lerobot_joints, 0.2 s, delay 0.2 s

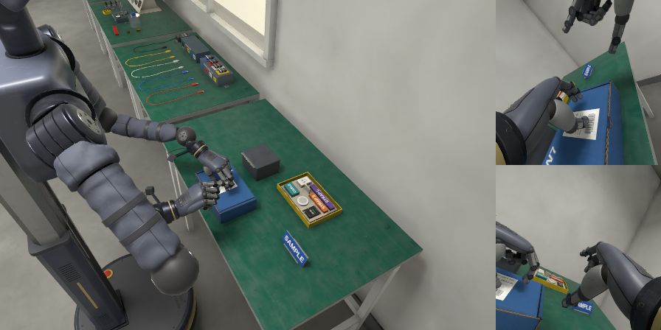R joints 26 49 -105 116 -74 -98 119, 380 -186 979, 84 -1 -55, 54 -10 83, 70, tips 15 -12 123, 16 104 124, 7 43 74, -10 40 66, -22 39 59. L joints 12 14 -44 89 57 -35 -45, 446 -78 886, 17 -38 -91, -37 83 -42, 39, tips 15 -20 124, 23 -74 125, 6 -75 125, -10 -40 66, -21 -39 59. Torso joints 858. Base. Camera 133 -811 1753, 36 63 -69, 87 -49 1
{"right_j1.pos": 26.0, "right_j2.pos": 48.8, "right_j3.pos": -104.6, "right_j4.pos": 116.1, "right_j5.pos": -74.1, "right_j6.pos": -97.7, "right_j7.pos": 119.4, "right_grip.pos": 73, "right_thumb_x.pos": 14.7, "right_thumb_y.pos": -11.7, "right_thumb_z.pos": 122.8, "right_index_x.pos": 15.5, "right_index_y.pos": 103.6, "right_index_z.pos": 124.5, "right_middle_x.pos": 6.6, "right_middle_y.pos": 43.3, "right_middle_z.pos": 74.2, "right_ring_x.pos": -10.0, "right_ring_y.pos": 40.0, "right_ring_z.pos": 66.0, "right_little_x.pos": -21.7, "right_little_y.pos": 39.2, "right_little_z.pos": 59.3, "left_j1.pos": 12.4, "left_j2.pos": 13.9, "left_j3.pos": -43.7, "left_j4.pos": 89.0, "left_j5.pos": 57.1, "left_j6.pos": -35.4, "left_j7.pos": -44.8, "left_grip.pos": 41, "left_thumb_x.pos": 15.0, "left_thumb_y.pos": -20.1, "left_thumb_z.pos": 124.0, "left_index_x.pos": 23.3, "left_index_y.pos": -73.9, "left_index_z.pos": 125.2, "left_middle_x.pos": 6.3, "left_middle_y.pos": -74.5, "left_middle_z.pos": 125.1, "left_ring_x.pos": -9.6, "left_ring_y.pos": -40.3, "left_ring_z.pos": 66.2, "left_little_x.pos": -21.2, "left_little_y.pos": -39.1, "left_little_z.pos": 59.4, "t1.pos": 857.9, "forward.pos": 0.0, "left.pos": 0.0, "turn_left.pos": 0.0}

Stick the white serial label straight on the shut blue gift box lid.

{"right_j1.pos": 25.9, "right_j2.pos": 48.8, "right_j3.pos": -104.6, "right_j4.pos": 116.2, "right_j5.pos": -74.3, "right_j6.pos": -97.8, "right_j7.pos": 119.3, "right_grip.pos": 73, "right_thumb_x.pos": 14.8, "right_thumb_y.pos": -11.6, "right_thumb_z.pos": 123.0, "right_index_x.pos": 15.3, "right_index_y.pos": 105.1, "right_index_z.pos": 124.1, "right_middle_x.pos": 6.6, "right_middle_y.pos": 43.2, "right_middle_z.pos": 73.9, "right_ring_x.pos": -10.1, "right_ring_y.pos": 40.0, "right_ring_z.pos": 65.5, "right_little_x.pos": -21.3, "right_little_y.pos": 39.6, "right_little_z.pos": 59.1, "left_j1.pos": 10.9, "left_j2.pos": 14.5, "left_j3.pos": -43.4, "left_j4.pos": 92.4, "left_j5.pos": 54.4, "left_j6.pos": -36.5, "left_j7.pos": -42.1, "left_grip.pos": 42, "left_thumb_x.pos": 15.0, "left_thumb_y.pos": -19.8, "left_thumb_z.pos": 124.7, "left_index_x.pos": 23.3, "left_index_y.pos": -73.9, "left_index_z.pos": 125.2, "left_middle_x.pos": 6.2, "left_middle_y.pos": -74.5, "left_middle_z.pos": 125.1, "left_ring_x.pos": -9.6, "left_ring_y.pos": -40.4, "left_ring_z.pos": 66.4, "left_little_x.pos": -21.0, "left_little_y.pos": -39.1, "left_little_z.pos": 59.4, "t1.pos": 857.7, "forward.pos": 0.0, "left.pos": 0.0, "turn_left.pos": 0.0}
